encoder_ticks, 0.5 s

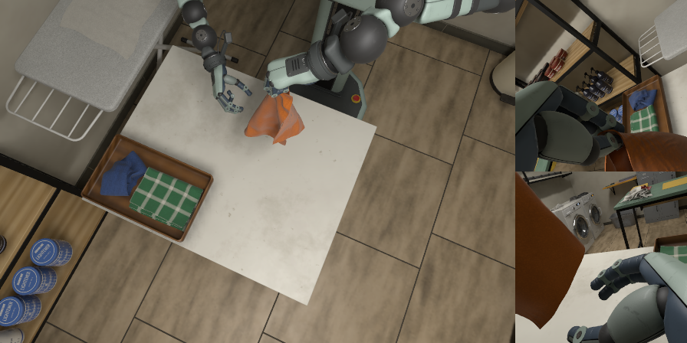R joints 90 71 59 116 -9 -2 -28, 491 -146 170, 4 92 -38, 100 -4 -1, 41, tips 12 12 105, 20 66 105, 5 66 105, -8 34 55. L joints 134 16 69 70 38 -39 -65, 559 -30 438, 8 -16 -98, -48 86 -18, 0, tips 14 -34 104, 22 -40 105, 5 -40 107, -8 -36 47. Torso joints 760. Base. Camera 885 79 1065, -24 -11 -96, -41 91 -1
3076,2860,2720,3373,1946,2025,1727,41,12,12,105,20,66,105,5,66,105,-8,34,55,3575,2227,2829,2849,2479,1606,1304,0,14,-34,104,22,-40,105,5,-40,107,-8,-36,47,760,0,0,2048

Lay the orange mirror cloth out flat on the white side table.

2943,2699,2770,3131,1807,1752,1812,30,13,17,105,20,62,105,5,62,105,-8,34,56,3577,2227,2829,2849,2479,1605,1304,0,15,-54,95,17,-30,100,4,-28,99,-8,-36,47,760,0,0,2048
